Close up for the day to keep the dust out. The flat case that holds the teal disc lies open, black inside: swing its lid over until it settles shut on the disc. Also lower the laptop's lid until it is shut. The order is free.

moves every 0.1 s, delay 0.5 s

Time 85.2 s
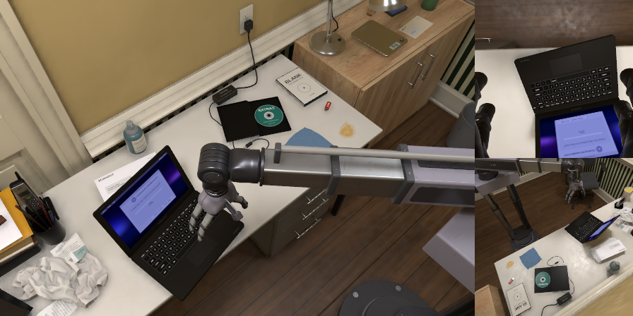C556 R490743366500600500423500436126t518426647i518574647m482574647r482426647e515681365

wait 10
R497500502500502501500t500506500i500494500m500494500r500506500
R492500506500505503500t500512500i500489500m500489500r500511500
R486500511499510505500t500511500i500489500m500489500r500511500
R480499515498514506500t500509499i500490499m500490499r500510499
R474499519497518508500t500506500i500489500m500489500r500511500
R471498522495520509500t500505500i500489500m500489500r500511500
R470497523493520509500t500505500i500488500m500488500r500512500
R470496523492520508500t500507500i500496500m500496500r500504500
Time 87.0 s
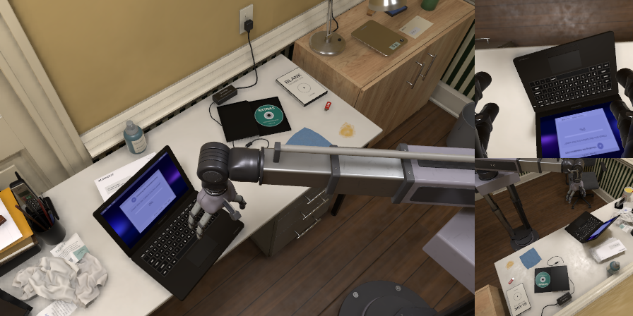C556 R488743367498600500421498439118t518433647i518567647m482567647r482433647e514681366

R471496521490520506500t500508500i500496500m500496500r500504500
R471495522488519506500i500499500m500499500r500501500
R471494523487518505500i500487499m500487499r500513499
R472494522486518503500t500499500i500498500m500498500r500502500
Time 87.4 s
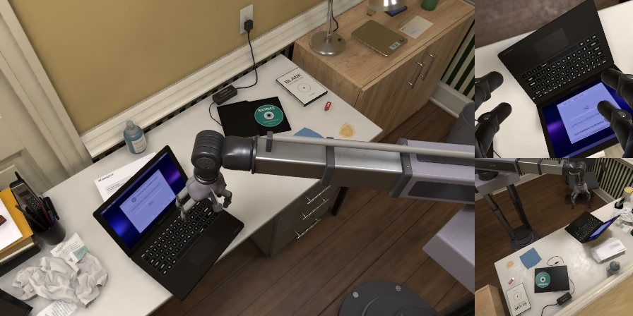C556 R477742375487599497409487461094t518443647i518553647m482553647r482447647e510681374

R471493522484517501500t500499500i500499500m500499500r500501500
R471493521483517500500t500511500i500488499m500488499r500512499
R472493521484516498500t500502500i500502500m500502500r500498500
R473492521483515496500t500501500i500505500m500505500r500495500
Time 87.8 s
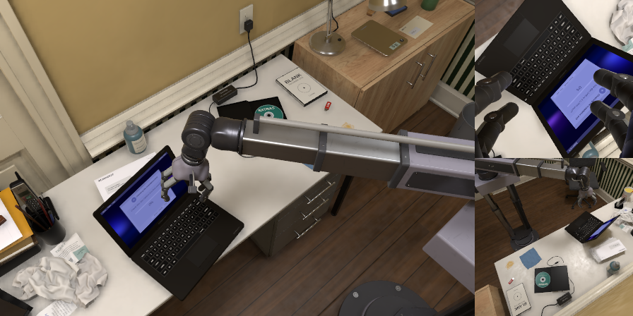C556 R466741383477597490404475489080t518451647i518547647m482547647r482453647e504681387

R473491520483514494500
R474490520483513493500t500499500
R473490520483513492500
R474491520483512490500
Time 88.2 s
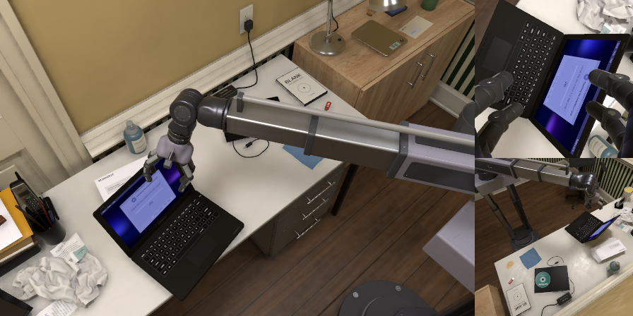C556 R451737394468591474406474524069t518455647i518540647m482540647r482460647e495681403

R473490519483511489500
R474490519484510488500
R477491517486509488500
R481492514488508488500
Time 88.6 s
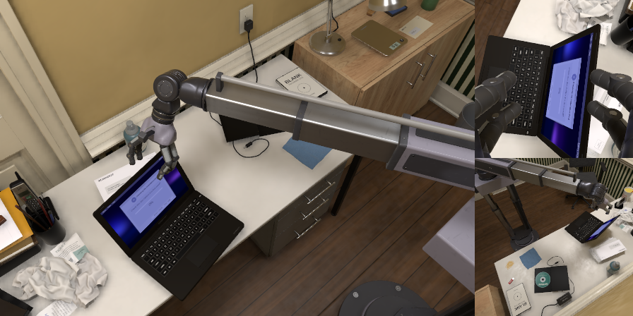C556 R440734402468585458413491549073t518456647i518544647m482544647r482456647e483681420

R487494510492505491500
R492496506495503495500
R496498503
hold
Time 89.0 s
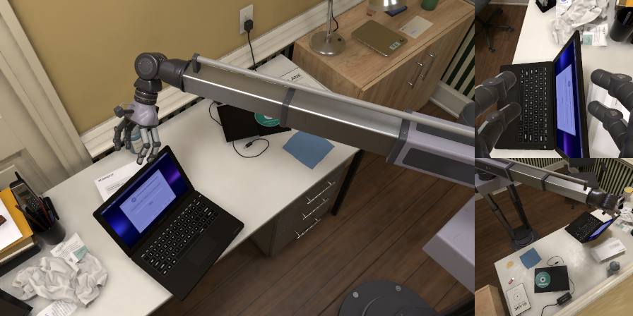C556 R428729410473578443423518562073t518455647i518544647m482544647r482456647e468681436

hold
hold
R500501500
R500506500e499506500
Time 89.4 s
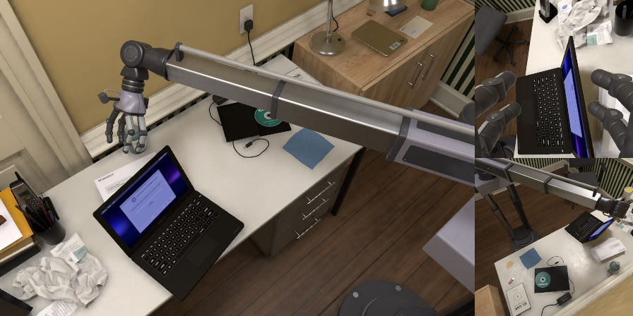C556 R422726415478573436433537564073t518455647i518544647m482545647r482456647e459681444

R500512500e499512500
R500518500e499518500
R500523500e499521499
R500528500e498522497
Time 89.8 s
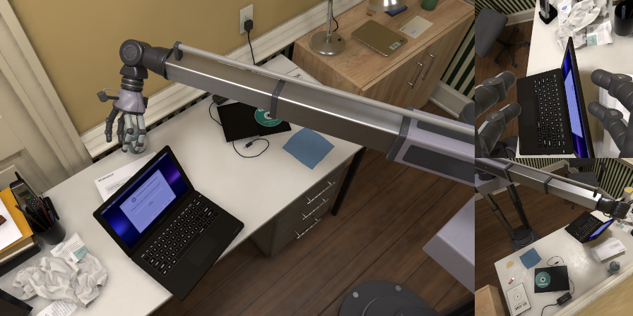C556 R422726415478573435433537564073t518455647i518544647m482545647r482456647e458681445

R500529500e498522497
R500526500e499522499
R500525500498500500500e499521500
R500526500e499522500
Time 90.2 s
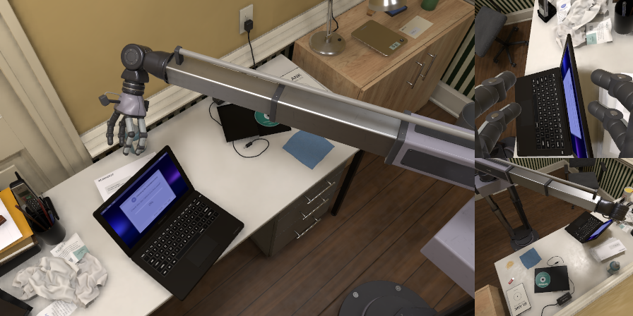C556 R422731415478573435433537564073t518455647i518544647m482545647r482456647e458686445

R500526500e499522499
R500525500e500522500
R500525500e500522500
R500525500e500522500
